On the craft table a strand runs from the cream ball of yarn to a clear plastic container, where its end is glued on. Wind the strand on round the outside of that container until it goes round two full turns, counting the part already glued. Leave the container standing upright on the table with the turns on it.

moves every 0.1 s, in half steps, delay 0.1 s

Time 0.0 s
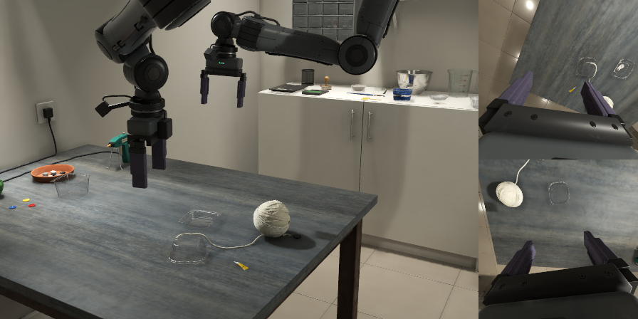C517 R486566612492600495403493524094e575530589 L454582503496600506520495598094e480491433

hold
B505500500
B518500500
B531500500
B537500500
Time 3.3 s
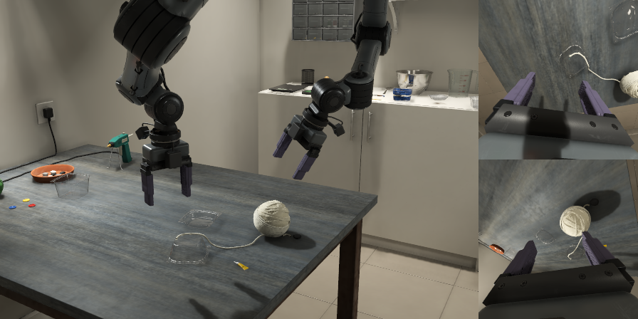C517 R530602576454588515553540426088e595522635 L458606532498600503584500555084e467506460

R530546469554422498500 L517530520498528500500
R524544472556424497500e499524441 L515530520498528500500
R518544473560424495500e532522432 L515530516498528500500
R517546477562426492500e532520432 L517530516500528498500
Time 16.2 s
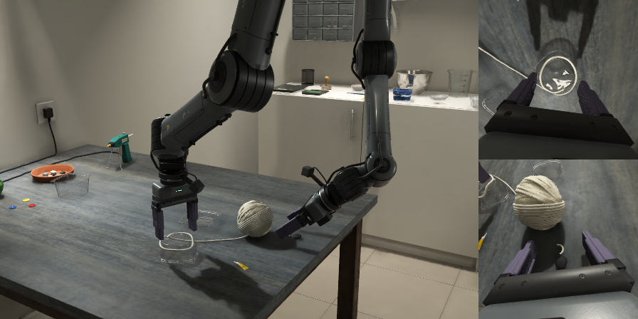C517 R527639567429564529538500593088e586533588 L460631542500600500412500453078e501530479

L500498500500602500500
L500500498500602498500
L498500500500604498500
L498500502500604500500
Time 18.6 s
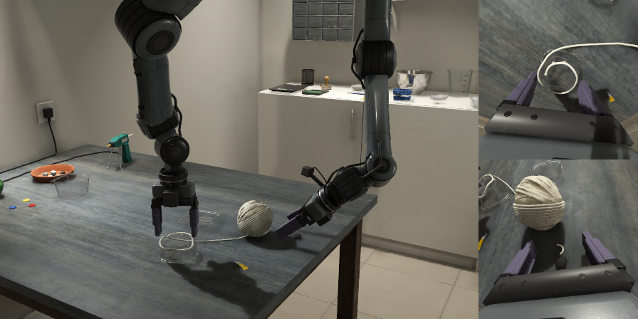C517 R527639567429564529538500593088e586533588 L460632542500600500600500490078e460506492

L500518502
L498518498
L500518500
L502516500
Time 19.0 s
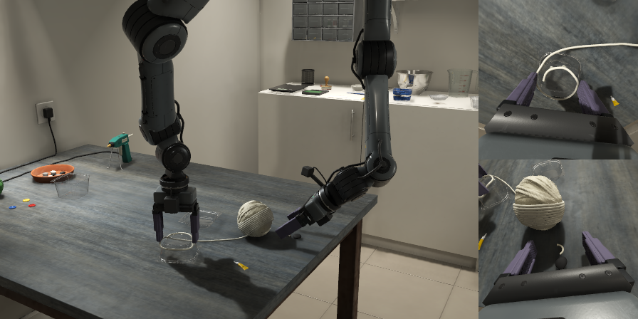C517 R527639567429564529538500593088e586533588 L460637543500600500599500489078e463509496

L502514500
L502510500
hold
L502502500500500500497
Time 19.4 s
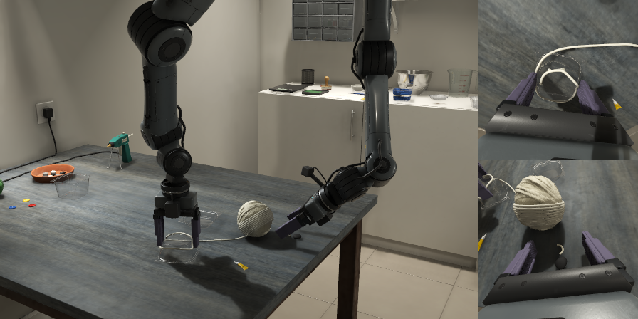C517 R527639567429564529538500593088e586533588 L460639543500600500599500489079e464510497

L500502500
hold
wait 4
L498498500500494500500
L498496498500484500500
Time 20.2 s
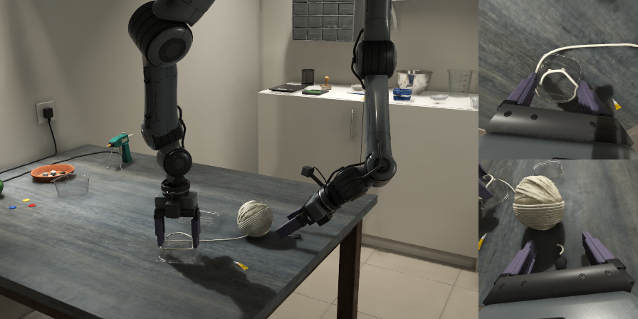C517 R527639567429564529538500593088e586533588 L460639543500600500599500489077e464510497

L496494499500466500500
L494490501500448500497
L492482501500428500500
L488474500500414500500
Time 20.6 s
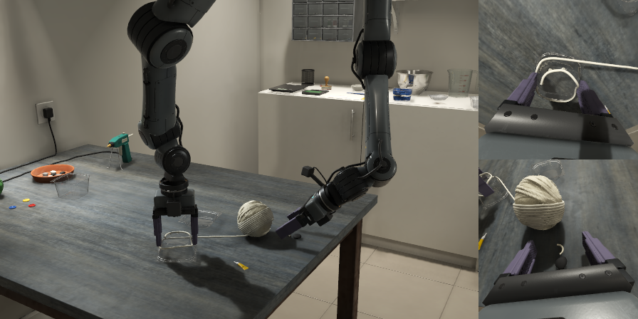C517 R527639567429564529538500593088e586533588 L459637543500600500598500521077e465511493

L486476498500404500500
L486486500500398500497
L488494502500398500500
L486498502500398500500
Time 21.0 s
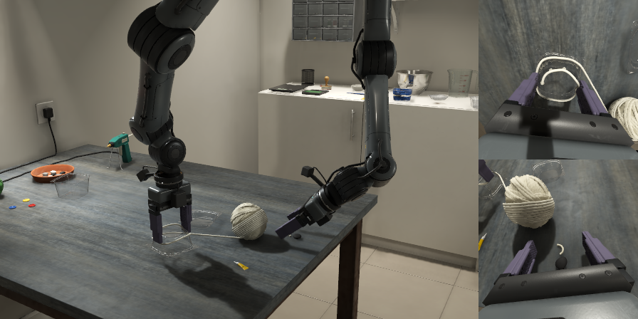C517 R527639567429564529538500593088e586533588 L456633543500600500565500576075e467513488

L484504501500396500500
L486510500500396500500
L488512500500398502500
L486512500500398502500
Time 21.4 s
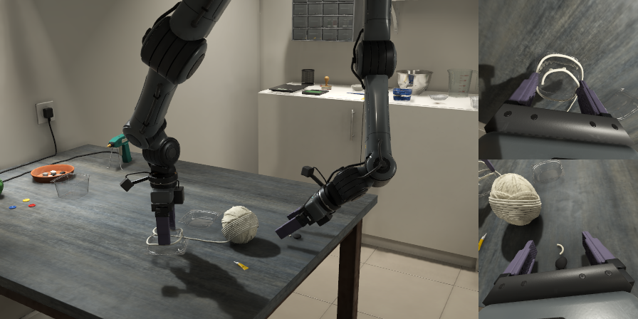C517 R527639567429564529538500593088e586533588 L453634543500600500491500600075e473517486

L486514500500396500500
L486512500500396500500
L486508502500398500500
L486504500500398500500
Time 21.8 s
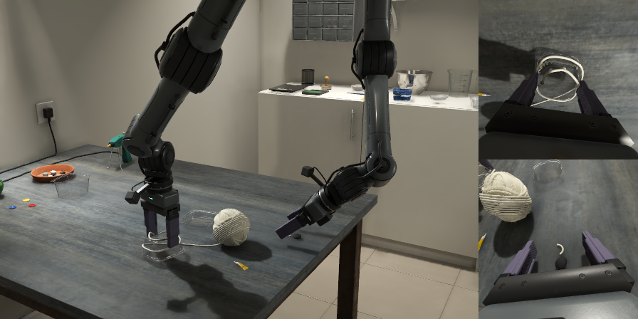C517 R527639567429564529538500593088e586533588 L450637543500600500416500554075e481523488

L486502500500398500500
L486500500500396502500
L486500500500396502500
L486500500500398500500
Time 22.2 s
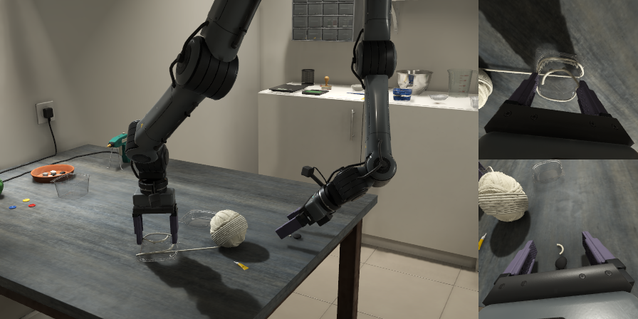C517 R527639567429564529538500593088e586533588 L447637543500600500401500487075e487526489

L486500502500398500500
L486502502500398500500
L486504500500398500500
L486506498500398500500
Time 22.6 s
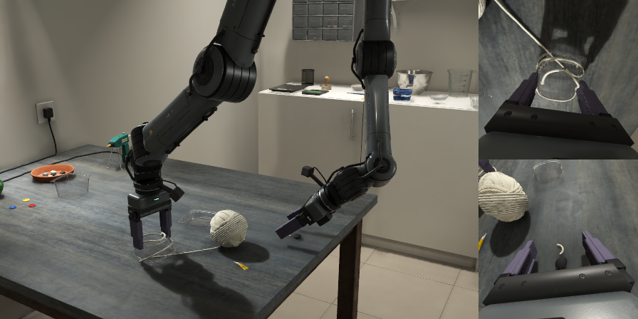C517 R527639567429564529538500593088e586533588 L444637543500600500448501414075e496529494

L486508500498398500500
L488508500498398500500
L488504502500398502500
L488504500500398502500
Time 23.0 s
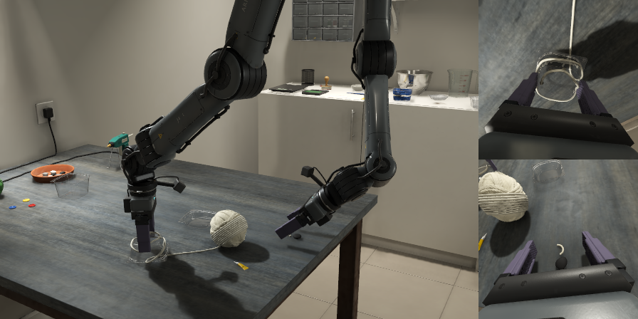C517 R527639567429564529538500593088e586533588 L440638543500600500516500401076e499529500

L486502500500398500500
L486502502500398500507
L486502504500404502500
L488502504500416502500
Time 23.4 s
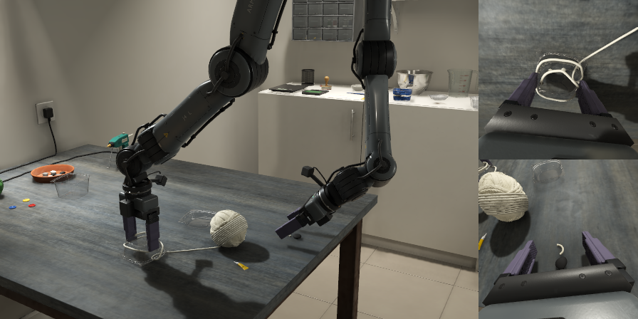C517 R527639567429564529538500593088e586533588 L438639542501600500582499443076e500527510

L488502502500430502500
L490502502500446502500
L496504501498470502500
hold
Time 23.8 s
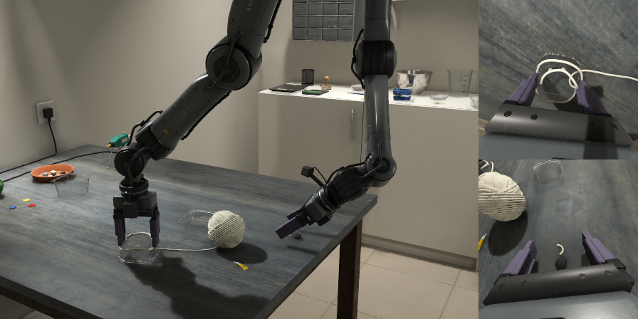C517 R527639567429564529538500593088e586533588 L436639543500600500600500497076e497524517

L498504502500500500507
L500502500502502500507
L500502500502502500507
hold
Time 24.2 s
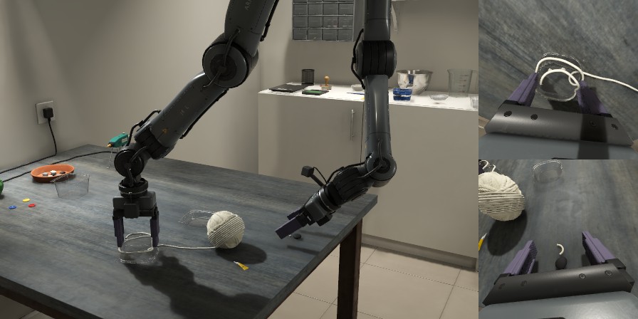C517 R527639567429564529538500593088e586533588 L435639543500600500600500498075e496524517

hold
L498500500500500502507
hold
hold
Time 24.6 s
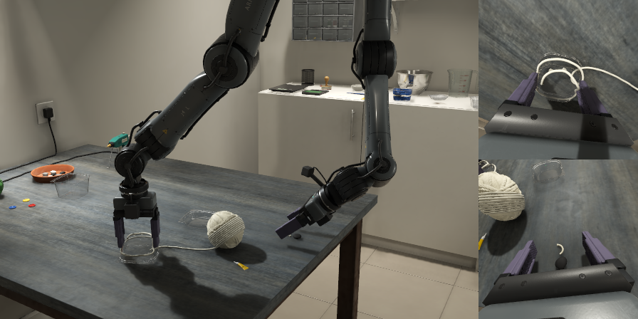C517 R527639567429564529538500593088e586533588 L436639543500600500600500499076e496524517

hold
hold
hold
hold
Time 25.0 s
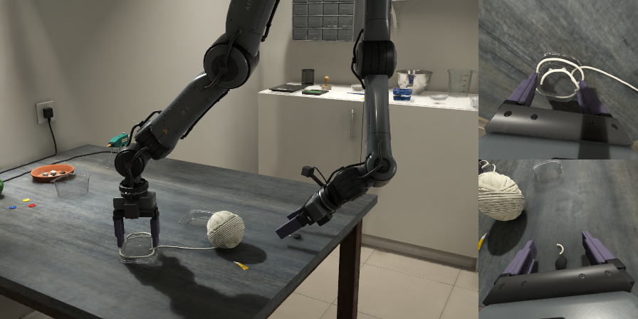C517 R527639567429564529538500593088e586533588 L435639543500600500600500498075e496524517

hold
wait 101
L500494500500504500500
L500488500500510500500
L502484500500522500500
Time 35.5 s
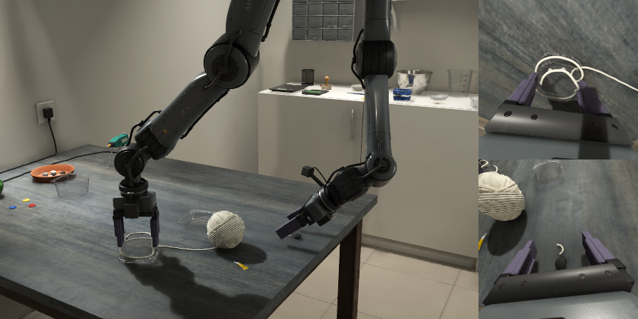C517 R527639567429564529538500593088e586533588 L435639543500600500600500497075e497524517

L500484500500534500500
L498490500500554500500
L498496500500572500500
L500500498500584500500
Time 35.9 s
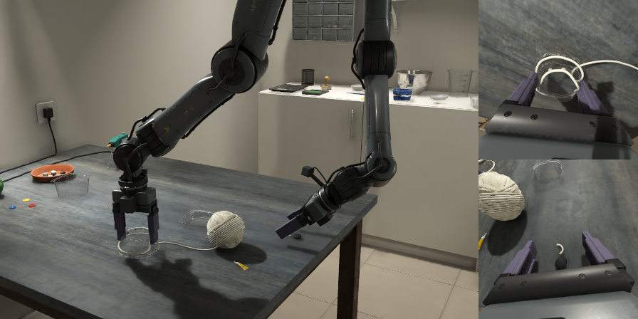C517 R527639567429564529538500593088e586533588 L435636543500600500595500470076e501527514

L502500498500592500500
L500500500500596500500
L500502500500596500500e480502461
L500500500502596500500
